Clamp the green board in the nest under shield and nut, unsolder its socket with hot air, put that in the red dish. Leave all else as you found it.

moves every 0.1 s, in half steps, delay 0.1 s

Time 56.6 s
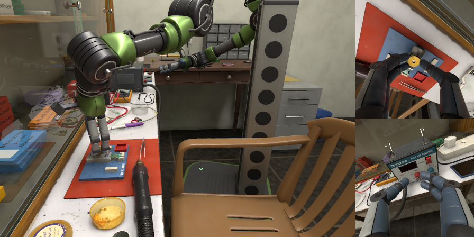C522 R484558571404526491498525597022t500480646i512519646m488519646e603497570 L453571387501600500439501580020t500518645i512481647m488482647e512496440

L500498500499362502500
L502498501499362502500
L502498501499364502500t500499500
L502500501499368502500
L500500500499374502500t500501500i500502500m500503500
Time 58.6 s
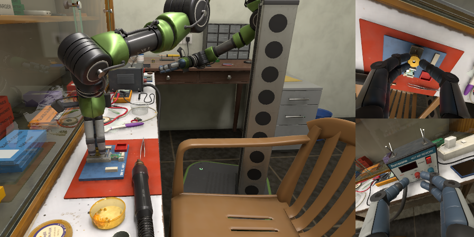C522 R484558571404526491498525597022t500480646i512519646m488519646e603497570 L453571387499600500477500597018t500518645i512483646m488484646e509493437

L499494502500436500500
L499496502500392500500
L500498500500370500500
L502498501500364500500m500502499
L500498500500362500500
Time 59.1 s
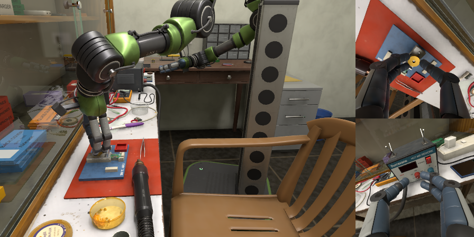C522 R484558571404526491498525597022t500480646i512519646m488519646e603497570 L453571387501600500431501572020t500519645i512482646m488482646e514497442

L500498500499362502500m500501500
L500498500499362502500
L502500501499366502500
L502500501499370502500
L499500502498392504500t500501500i500504500m500503500
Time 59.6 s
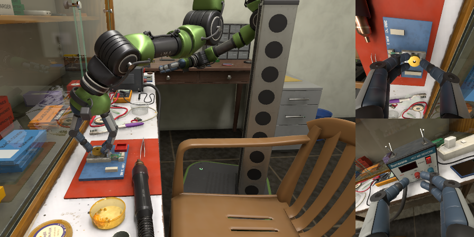C522 R484558571404526491498525597022t500480646i512519646m488519646e603497570 L453571387501600501402501482020t500519645i512482646m488483646e523503455

L500500500497432503500
L499500502497488501500i500499500m500501500
L499500502500548500500t500496499i500501499m500502499
L501500503500592500500t500494498i500503498m500504498
L499500502500620500500t500495499i500502499m500503499
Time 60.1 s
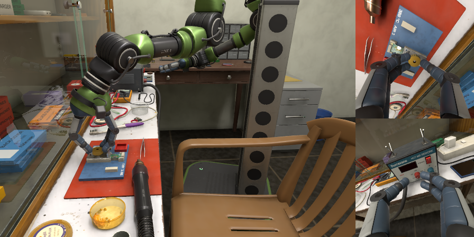C522 R484558571404526491498525597022t500480646i512519646m488519646e603497570 L453571387501600500408501461019t500519645i512483646m488485646e524505460

L501498503499632502500i500503500
L501498503502638501500t500495498
L501498503502638501500t500495498i500504499m500504499
L501498503502638501500i500505498
L501498503502638501500t500495499i500506498
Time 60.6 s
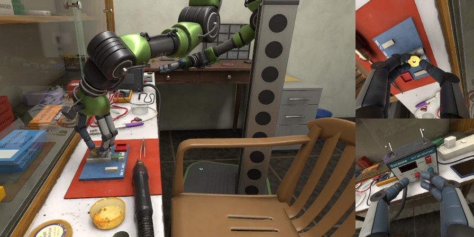C522 R484558571404526491498525597022t500480646i512519646m488519646e603497570 L453571387501600499414501551017t500518644i512483646m488485646e519501449

L501498503502638501500
L501498503503626499500
L501498503503586499500
hold
hold
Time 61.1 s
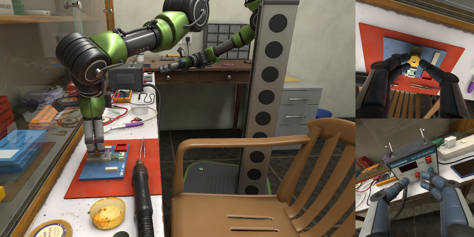C522 R484558571404526491498525597022t500480646i512519646m488519646e603497570 L453571387499600500481500598016t500517644i512483646m488485646e508493436

hold
hold
L499498502t500497499i500503499m500503499
L499496502500490500500t500499500i500501500m500501500
L499496502498454499500t500501500i500499500m500499500
L499498502498410499500
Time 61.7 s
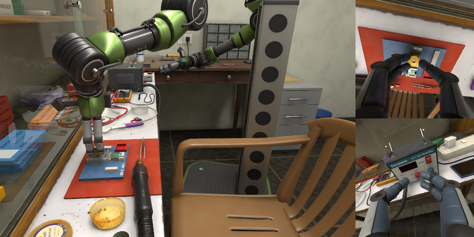C522 R484558571404526491498525597022t500480646i512519646m488519646e603497570 L453571387500600500483500599016t500517644i512483646m488484646e507492436

L499498502500378500500t500501500
L502498501500366500500
L502498501502362501500
L502498501500362500500m500502499
L500498500499362502500
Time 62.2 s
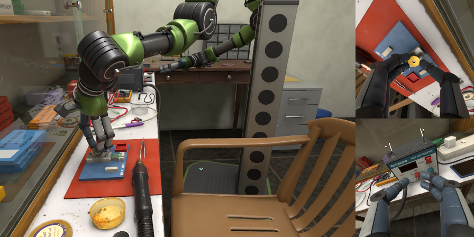C522 R484558571404526491498525597022t500480646i512519646m488519646e603497570 L453571387501600500419501558019t500518645i512482646m488483647e517499446

L500500500499364502500m500501500
L502500501499368502500
L502500501497374501500t500502501i500501501m500501501
L499500502497408503500t500499500m500501500
L499500502497452503500t500496499i500503499m500503499
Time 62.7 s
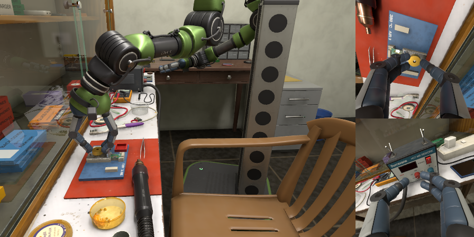C522 R484558571404526491498525597022t500480646i512519646m488519646e603497570 L453571387501600501406501466020t500520645i512482646m488483647e524504458

L499500502499514502500t500494498
L501500503500568500500t500495499i500504499m500505499
L501500503500606500500
L501498503500626500500m500504499
L501498503502634501500t500495499
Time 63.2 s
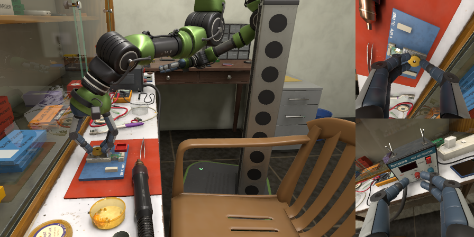C522 R484558571404526491498525597022t500480646i512519646m488519646e603497570 L453571387501600500403501475017t500519645i512484646m488485647e524504458

L499498502502638501500t500494498i500504498m500504498
L501500503501638503500t500495498
L501498503501638503500t500496499i500503499m500503499
L501498503502638501500t500496499i500504499m500504499
L501498503502638501500t500495499
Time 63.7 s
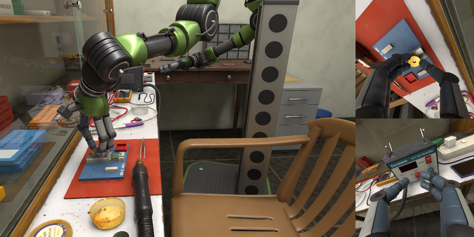C522 R484558571404526491498525597022t500480646i512519646m488519646e603497570 L453571387500600499425501566017t500518645i512483646m488485646e516499445

L501496503503610499500t500498499i500502499m500502499
L501494503t500501500i500500499m500500499
L501494503500498500500i500499500m500499500
L499496502498436499500
L501496503500392500500
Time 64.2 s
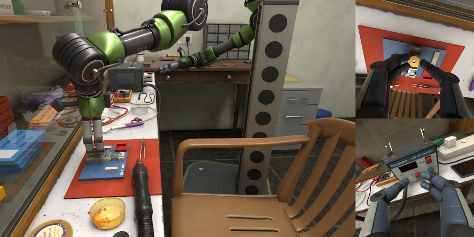C522 R484558571404526491498525597022t500480646i512519646m488519646e603497570 L453571387500600500480500598019t500519645i512483646m488483646e508492436

L502496501500370500500m500501500
L502498501499362502500
L500498500499362502500
L500498500499362502500
L500498500499364502500t500499500
